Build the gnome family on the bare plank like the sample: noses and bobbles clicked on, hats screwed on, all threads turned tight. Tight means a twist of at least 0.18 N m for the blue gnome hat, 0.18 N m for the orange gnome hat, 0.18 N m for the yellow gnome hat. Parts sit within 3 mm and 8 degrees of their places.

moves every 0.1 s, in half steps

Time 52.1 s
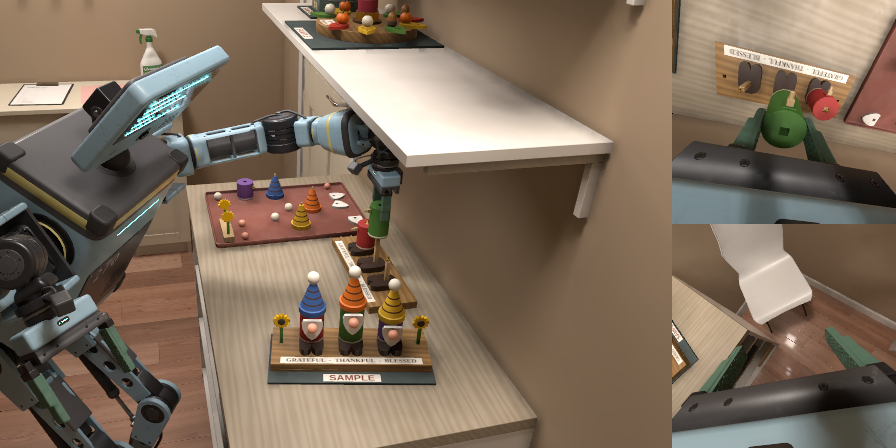C528 R424664421550582472451500413110e335662414 L536685609501600500473500596051e471648646

L500506500
hold
L500500500
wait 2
L500504500
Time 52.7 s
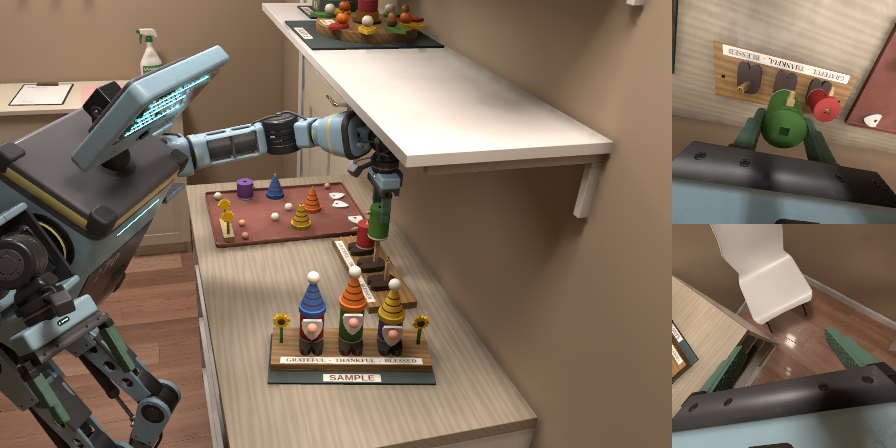C528 R424664421550582472451500413110e335662414 L536686609501600500473500596051e471648646

L500514500
L500528500
L500538500
L500550500
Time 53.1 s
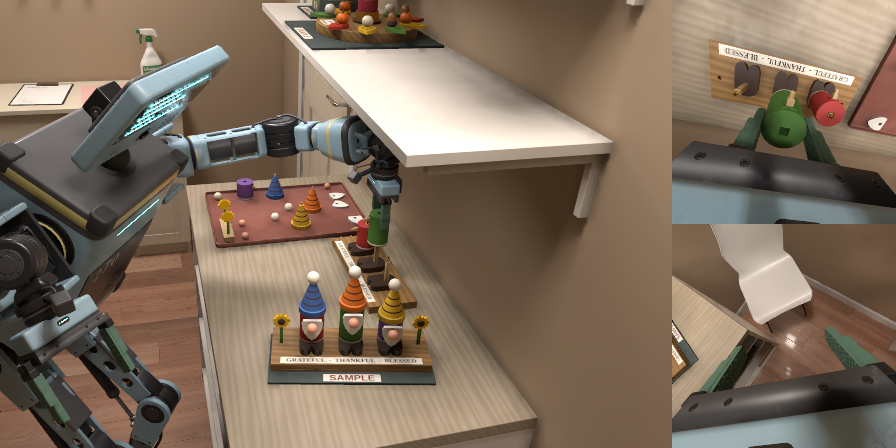C528 R424664421550582472451500413110e335662414 L536692609501600500473500596051e471651647

L500558500
L498554500
L498544500
L500530500
